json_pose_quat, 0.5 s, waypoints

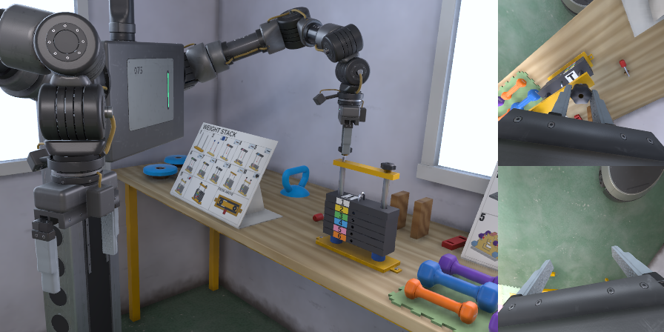R 353 -550 1014, 0 0 -100, 0 100 0, 110. L 596 234 1050, 0 0 -100, -22 98 0, 35. Base. Camera 755 -1021 1308, -32 91 -25, 94 34 3
{"right": {"position": [0.353, -0.550, 1.014], "rotation": [0.000, 0.000, -1.000, 0.000], "gripper": 0.110}, "left": {"position": [0.596, 0.234, 1.050], "rotation": [0.001, 0.111, -0.994, 0.000], "gripper": 0.035}, "base": [0.000, 0.000, 0.000]}

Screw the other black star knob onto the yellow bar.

{"right": {"position": [0.354, -0.550, 1.014]}, "left": {"position": [0.594, 0.233, 1.039], "gripper": 0.025}}
